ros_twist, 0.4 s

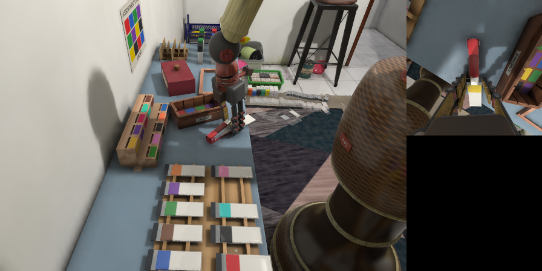R 510 -135 23, -15 -12 -98, 64 -77 -1, 41. Camera 611 536 553, -1 -76 -65, -100 1 0

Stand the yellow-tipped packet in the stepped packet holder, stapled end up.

twist: {linear: {x: -0.048, y: -0.040, z: 0.135}, angular: {x: 0.21, y: -0.40, z: -0.16}}
gripper: {position: 0.038}
